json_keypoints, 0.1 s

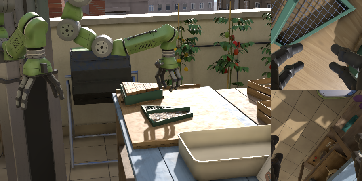R 397 -230 229, 0 0 -100, 0 100 0, 126, tips 18 -74 147, 18 74 147, -18 74 147, -18 -74 147. L 355 476 119, -1 0 -100, -100 -4 1, 47, tips 18 32 146, 18 -32 147, -18 -32 146, -18 32 146. Base. Camera 1564 -885 613, -70 66 -27, 69 72 -3
{"right": {"points": [397.2, -229.6, 348.9, 397.0, -302.9, 229.1, 396.9, -156.8, 228.8], "thumb": [18.4, -73.8, 146.7], "index": [18.4, 73.6, 146.7], "middle": [-18.4, 73.6, 146.7], "ring": [-18.4, -73.6, 146.7]}, "left": {"points": [356.4, 476.4, 239.5, 321.4, 474.7, 119.8, 388.6, 477.2, 119.1], "thumb": [18.3, 31.6, 146.1], "index": [18.4, -31.7, 146.7], "middle": [-18.4, -31.6, 146.1], "ring": [-18.4, 32.0, 146.2]}, "base": [0.0, 0.0, 0.000]}

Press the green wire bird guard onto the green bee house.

{"right": {"points": [396.8, -229.8, 349.0, 396.6, -303.1, 229.1, 396.6, -157.0, 228.9]}, "left": {"points": [394.0, 426.5, 237.7, 361.6, 436.1, 117.7, 425.5, 414.9, 117.7], "thumb": [18.2, 31.7, 146.0], "index": [18.4, -31.6, 146.8], "middle": [-18.4, -32.0, 146.0], "ring": [-18.4, 32.3, 146.1]}, "base": [-0.1, 0.1, 0.000]}
